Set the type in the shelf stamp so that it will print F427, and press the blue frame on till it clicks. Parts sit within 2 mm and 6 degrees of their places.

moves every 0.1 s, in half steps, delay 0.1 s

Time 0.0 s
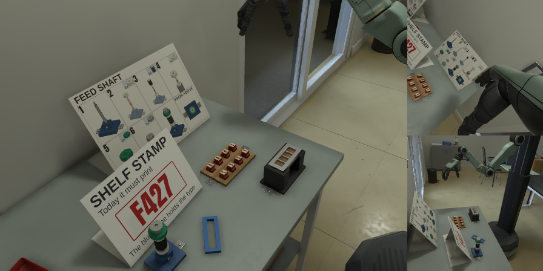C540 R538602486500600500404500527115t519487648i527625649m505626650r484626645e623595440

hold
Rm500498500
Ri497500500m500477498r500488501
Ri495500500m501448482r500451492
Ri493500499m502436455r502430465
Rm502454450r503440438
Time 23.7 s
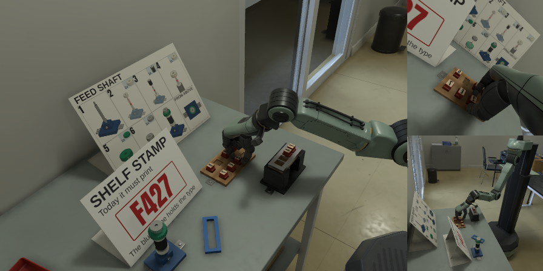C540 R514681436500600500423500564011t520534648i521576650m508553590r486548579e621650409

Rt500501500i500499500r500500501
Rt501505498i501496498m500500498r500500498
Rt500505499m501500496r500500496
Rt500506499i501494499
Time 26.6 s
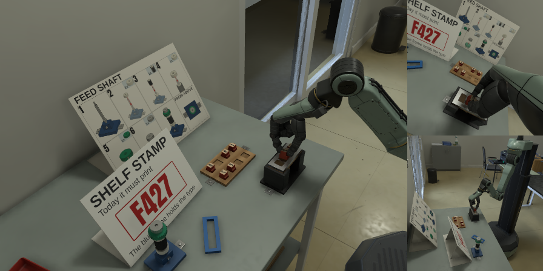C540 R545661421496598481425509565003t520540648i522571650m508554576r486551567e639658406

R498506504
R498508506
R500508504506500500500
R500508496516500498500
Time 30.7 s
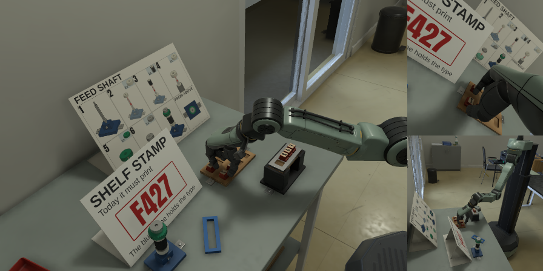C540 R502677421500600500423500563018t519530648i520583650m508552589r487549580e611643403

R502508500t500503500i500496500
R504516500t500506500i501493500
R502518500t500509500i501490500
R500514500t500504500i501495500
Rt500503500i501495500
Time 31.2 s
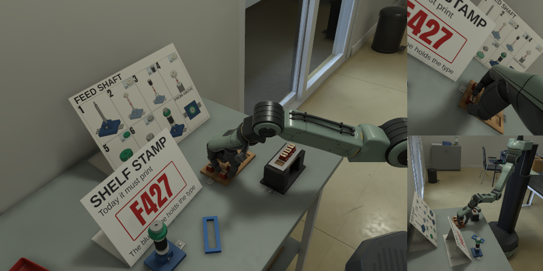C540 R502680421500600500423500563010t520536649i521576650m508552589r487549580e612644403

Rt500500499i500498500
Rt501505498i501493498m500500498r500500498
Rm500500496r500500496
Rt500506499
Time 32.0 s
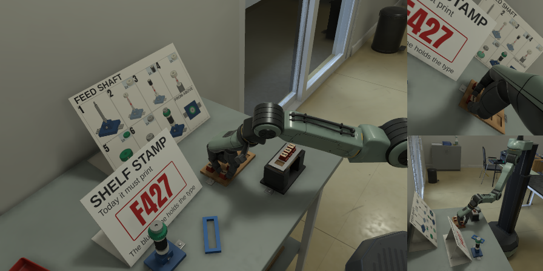C540 R502681421500600500423500563005t520538648i521573650m508553584r486549574e612644403

hold
R500486500
R502466500
R504436500498502500500
R512414502494502502500t501506499i501493498m500500499r500500499
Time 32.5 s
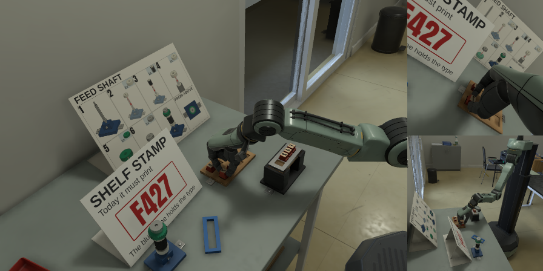C540 R502677421500600500423500563004t519539648i521572650m508553583r486550573e611644403

R532414507492502502500i501492498m500500498r500500498
R556430509490502502500t501508498i501491498m500501497r500501497
R578458512488502502500t501510497i501490497m500501497
R596482513486502500500t502511497i502489497m500501497r500501498
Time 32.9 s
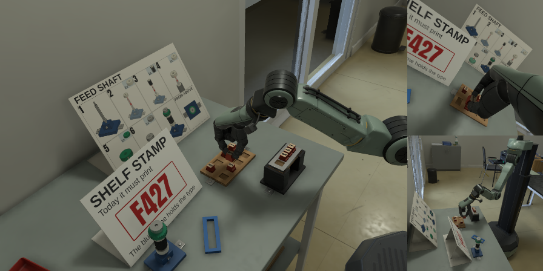C540 R509660422498600494424502565004t519539648i521571650m509553581r486550571e612644405

R604496507486502500500t502512497i502488496m500500497r500501498
R602502495488502500500
R589506478490502500500
R569508466492500500500
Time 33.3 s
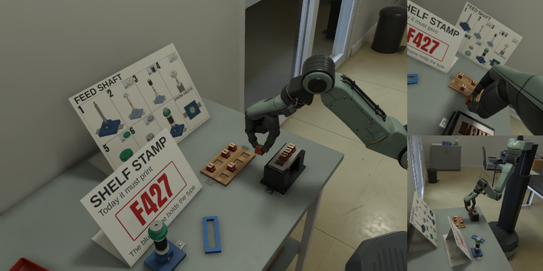C540 R531658423495599485425506566004t520539648i522571650m509554577r486551569e626653406

R543516471
R520520485
R506514496m500501499r500500499
hold
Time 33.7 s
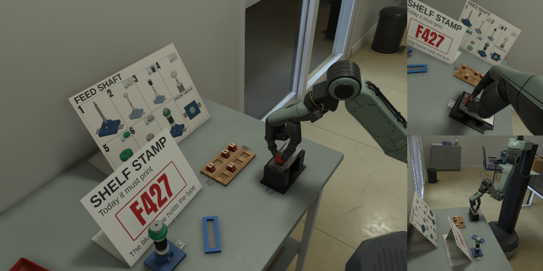C540 R541660417495598482425508565004t520539648i521571650m509553577r486551569e636657404

R500500500498500498500
hold
hold
hold
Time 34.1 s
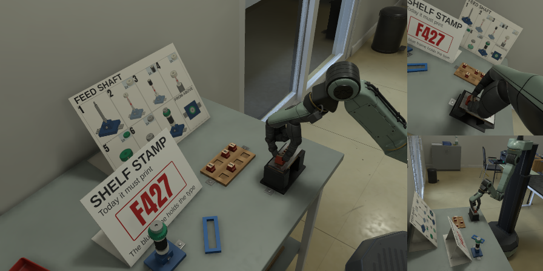C540 R542661417496598481425509565004t520539648i521571650m509554576r486551568e636657405

R500502502
R500504504502500500500
R500506506
R500506506
R500508502504498500500
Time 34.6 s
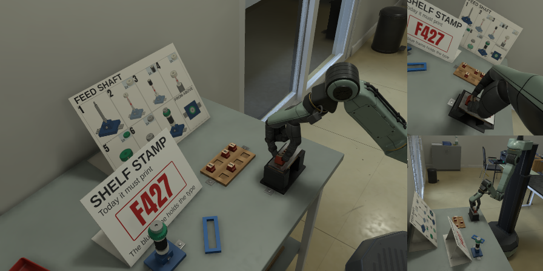C540 R542662417496598482425509565004t520539648i521571650m509554576r486551568e636657405

R500508494516498500500
R500508490524500499500
R500508488524500499500
R500508488522500499500
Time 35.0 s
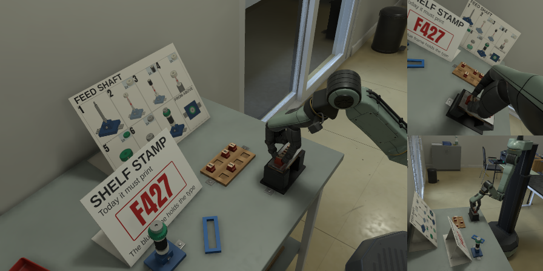C540 R542664417496600492424503565004t520539648i521571650m509554576r486551568e638658402

R500506494514500498500
R500504498
R500504500500500500500
hold
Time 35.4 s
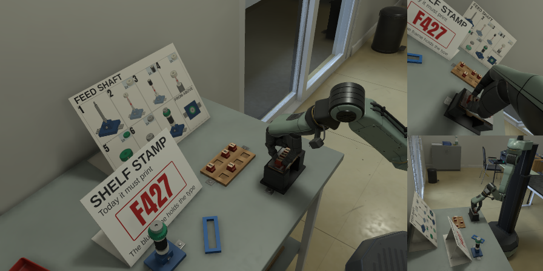C540 R541664416497600503424496565004t520539648i521571650m509554576r486551568e639658400

R500500500
hold
hold
hold
R500502500t502511497i501490497
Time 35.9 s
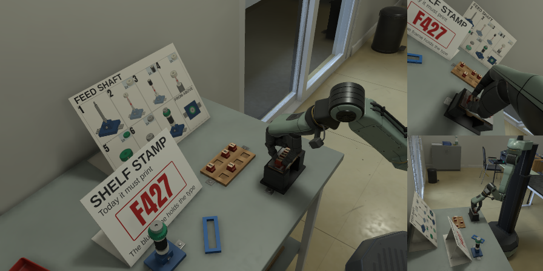C540 R541664416497600503424496565004t520539648i521571650m509554576r486551568e639658400

R500504500500498498500t501505499i501495499
R500504500498498498500t500499500i501500500
R498504500498498498500i500501500
R500504500498498498500t500499500
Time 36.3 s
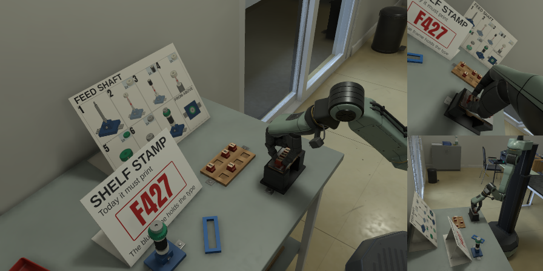C540 R541664416498600502424497565005t520539648i521572650m509554576r486551568e638658400

R500504500498498498500t500499500i499501500
R500504500498498498500t500498500i499502500
R500500500t500493500i499507500m500499502r500499502
R500488500500498498500t500489500i498512499m500501504r500498506
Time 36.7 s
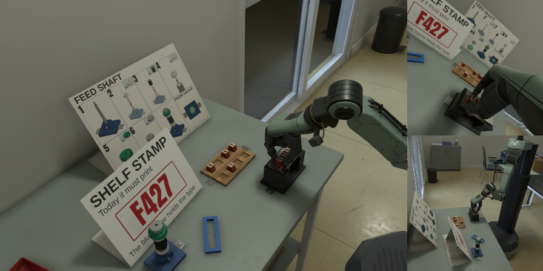C540 R541664416499600501423499564007t519537648i521573650m509554576r486551568e638658401

R496472496500500498500t500488500i498515499m499500506r500499506
R478468481498506502500t500489500i499512500m499499509r500499507
R461474465498514504500t500490500i500510500m499498509r500499506
R445486453498524504500t500490500i500509500m500498505r500499505
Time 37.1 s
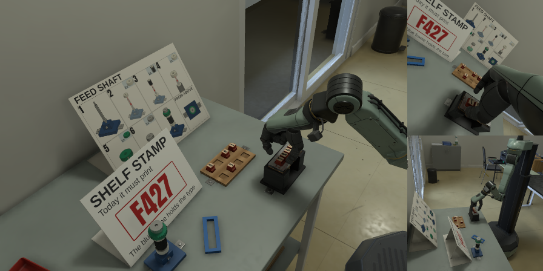C540 R539660414499600500424499565027t519525648i519588649m508554583r486550574e633656400

R434496442496530508500t500489500i500510500m500500502
R430500438496532510500t500489500i500510500m500500502
R432500438496532510500t500488500i500511500
R432498436496534510500t500488500i500511500
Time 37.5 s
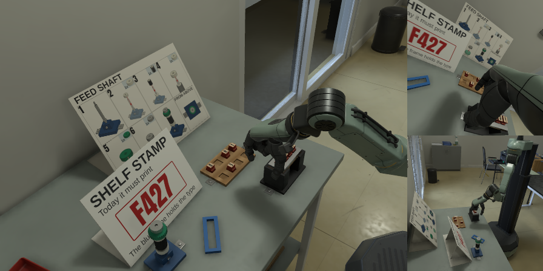C540 R525658402494600498439498580046t519512648i519601650m508553588r487549579e621650393

R432498438496534508500t500489500i500511500
R432500438496532508500t500489500i500510500
R436500440496530510500t500489500i500510500
R443504446496528510500t500491499i500509499
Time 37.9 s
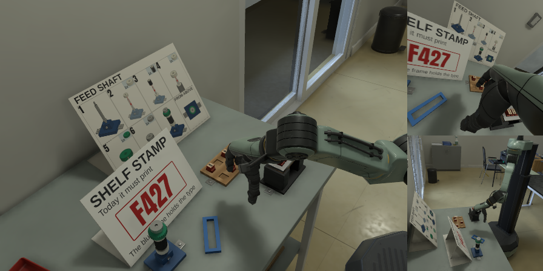C540 R510658388488599497462498593068t519497649i519615650m508552590r487549579e608639383

R449510455496524508500
R453516459496522508500
R463528467496520506500
R473540473496518506500
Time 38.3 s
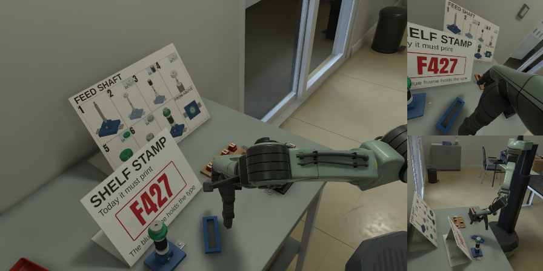C540 R497661377481598498482498598080t519489648i519622649m508552590r487549579e597626376

R477546479498516506500
R484556486498510504500
R492566492
R496558498
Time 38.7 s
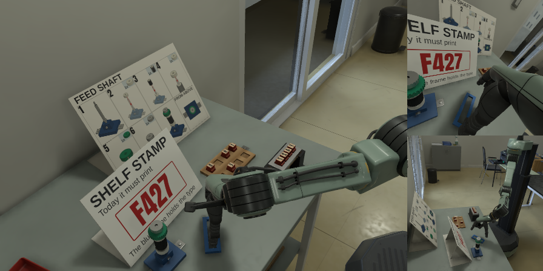C540 R492671373478598499494500600080t519488648i519622649m508552590r487549579e592617372

R498538500
R500516500
hold
hold
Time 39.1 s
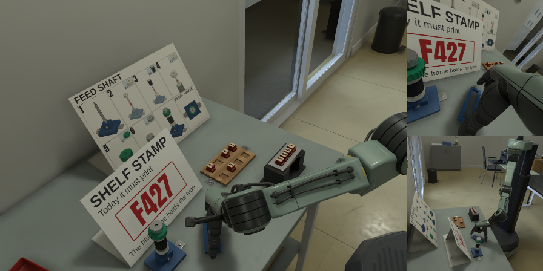C540 R491680372478597499494500600080t519488648i519622649m508552590r487549579e591616371

hold
hold
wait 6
R502512502
R504524504
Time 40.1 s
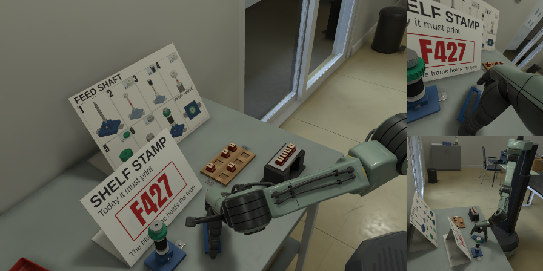C540 R491680372478597498494500600080t519488648i519622649m508552590r487549579e591616371

R504526504
R500520502
R500512500
hold
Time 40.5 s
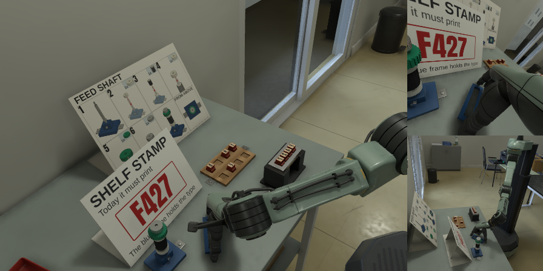C540 R492685373478597499494500600080t519488648i519622649m508552590r487549579e591616372

hold
Rt501500500
Rt500506501i500499500
Rt500509501i500495501
Ri500494501
Rt500508501i500497500
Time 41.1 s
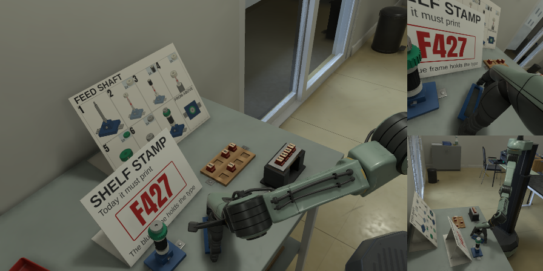C540 R492685373477597498494500600077t519490648i519620650m508552590r487549579e591616372

Rt500508501i500500499
hold
Rt500520502i500488502m500500497r500500498
Rt501532502i501475503m500500496r500500496
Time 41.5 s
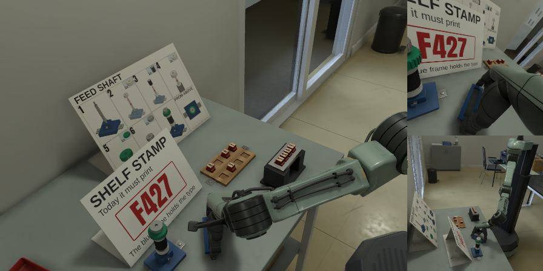C540 R492685373477597498494500600071t519494648i520616651m508552590r487549579e591616372

Rt501537501i501470502
Rm500500496r500500497
Rt501538500m500500496r500500497
Rt501538500r500500497
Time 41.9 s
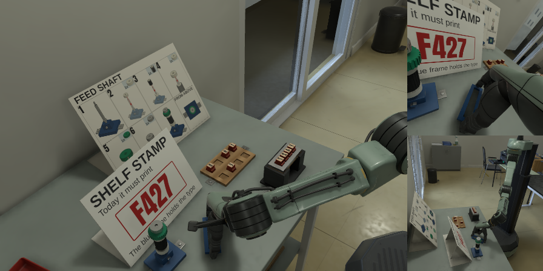C540 R492685373477597499494500600068t519495648i520612652m508553584r487549575e591616371

Rm500500496r500501497
Rr500501497
R502502500m501500496r500501497e500494500
R502488500e500478500
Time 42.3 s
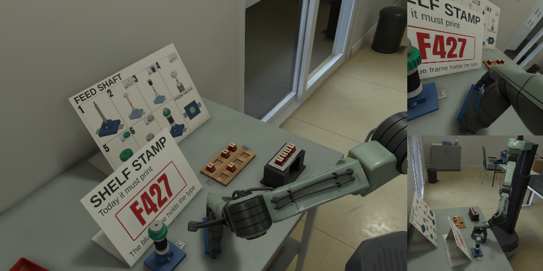C540 R492684373477597499494500600068t519495648i520612652m508553580r487550571e591616371

R500468500m500501497r500501497e500464500
R500450500e502462500
R502452500t502535493i503473492m500501498r500501498e504464502
R500454500t503543487i506463483r500501499e502462500
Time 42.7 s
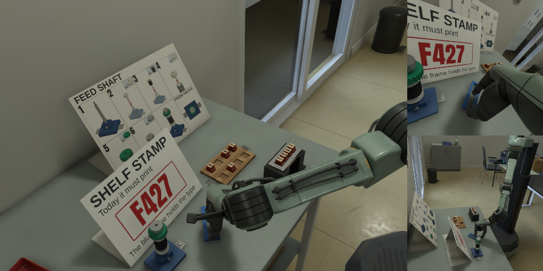C540 R492676373478597499494500600017t520531649i521581654m508554577r486551568e591609372

R500512500t503537488i506467483e496488498
Rt502522492i504483491e498526500
hold
Rt502519492
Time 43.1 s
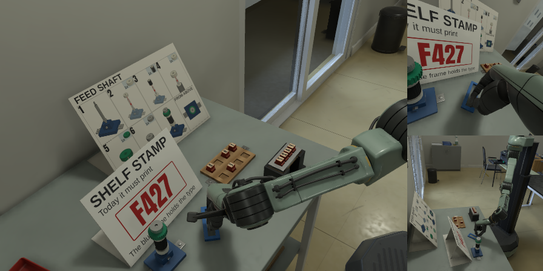C540 R492677373478597498494500600000t522554645i529565648m508554576r486552567e591608372

Rt501518492
Rt504511495i494492496
Rt500480509i491519508m499499514r500497513
Rt500483509i492515508
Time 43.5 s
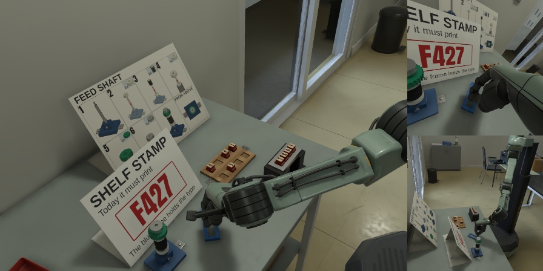C540 R492676373478597498494500600000t517566640i529555644m508554576r486551567e591608372

Rt503485507i496511506
Rt505488505i499507505
R500500506t504480504i500514504
R500504514500498498500t504477504i500518504
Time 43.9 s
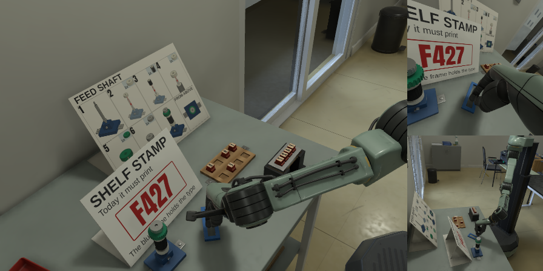C540 R492676373478597498494500600000t511558644i525559649m508553589r486549580e591608372

R497510526500496498500t505479502i500518502
R495514536500494496500t502486501i498512500
R497512534502494496500t502488500i497511499
R497506524502496498500t502489501i497510499
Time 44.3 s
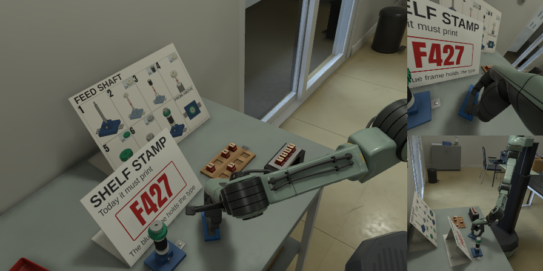C540 R491679379480598498490500600015t517533648i523580652m507553589r486549580e591610375

R498504514t502489500i498510499
Rt501489500i498511499
Rt501489500i499511499
Rt500489501i499511500
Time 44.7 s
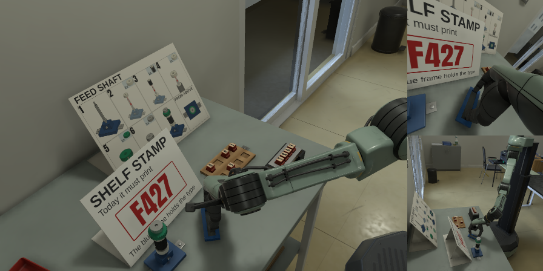C540 R491680381481598498489499599035t519519648i520594650m508553589r486549580e591611376

Rt501489501i499510500
Rt500489501i499510500
Rt501489500i500510499
Rt500489500i500511500
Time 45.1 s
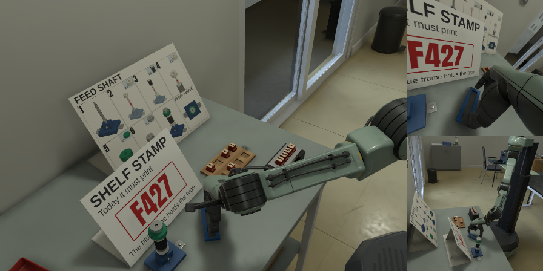C540 R491680381481598499489499599056t519505649i519607650m508553589r486549580e591611376

Rt500489500i500511500
Rt500489499i500510499
Rt500492499i500506499
Ri500503499
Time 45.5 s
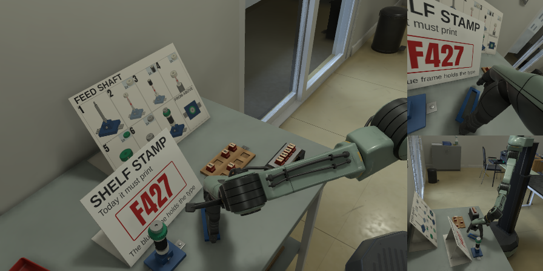C540 R491680381481598499489499599077t519491649i519621650m508553589r486549580e591611376

hold
hold
R502512500498500500500
R502526500
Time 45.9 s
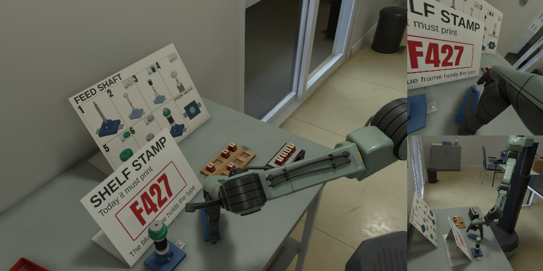C540 R491680381481598498489500599081t519488648i519624649m508553589r486549580e591611376

R500528500
R498522500
R500512500
hold
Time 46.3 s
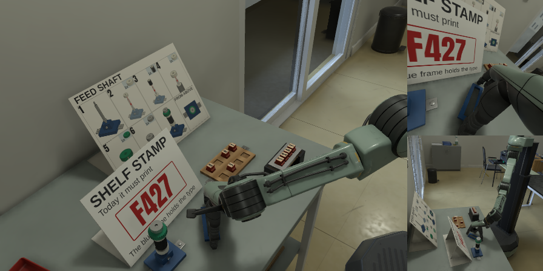C540 R491685381481598498489500599082t519488648i519624649m508553589r486549580e590608376

hold
R500504500t500501500
hold
hold
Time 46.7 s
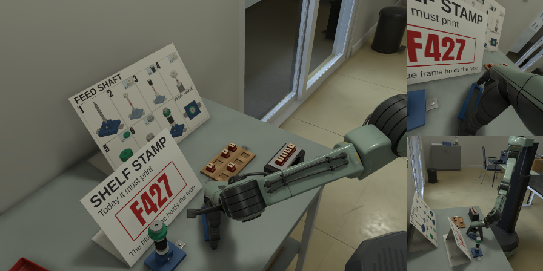C540 R491685381481598498489500599082t519488648i519624649m508553589r486549580e590608376

Rt500506501i500495501
Rt500509501i500491501
Rt500509501
Rt500508501i500492501
Rt500508501i500492501
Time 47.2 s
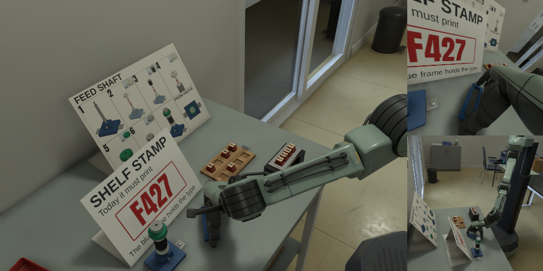C540 R491685381481598498489500599074t519493648i519618649m508553589r486549580e590608376

Rt500508501i500492501
Rt500505501i500496501
Rt500514502i500488502m500500499r500500499
Rt500526502i501475502m500500496r500500496
Rt501538500i502463500
R502508502500500498500m501500496r500500496
Rm501500496r500500497
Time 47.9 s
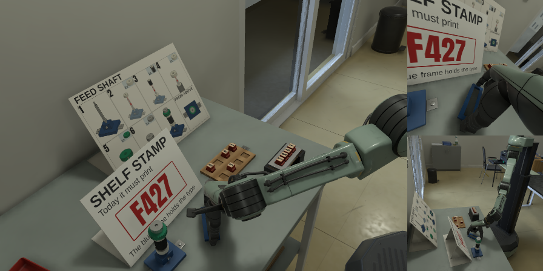C540 R491685381481598498489500599067t519497649i519614650m508553586r486549577e589608376

Rr500500497
Rm500500496r500501497
hold
R502506500m500500496r500501497
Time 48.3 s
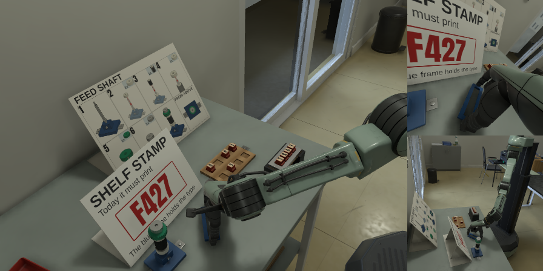C540 R491685381481598498489500599067t520498649i519614650m508553582r487549573e589608376

R502494500
R502476500m500500497r500501497
R500458500500494500500
R500452500500484500500i503465500m500501498r500501498
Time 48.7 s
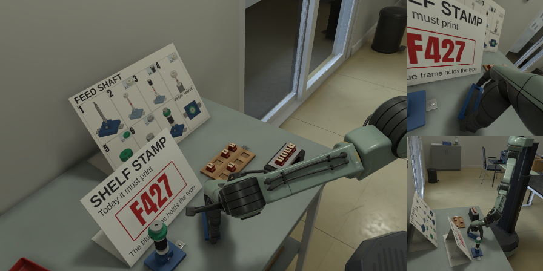C540 R491682381481598498489500599067t519498649i519614650m508553578r486550570e591610377

R500454502502476500500
R500456502502470500500
R500458502502466500500
R502458504504464500500
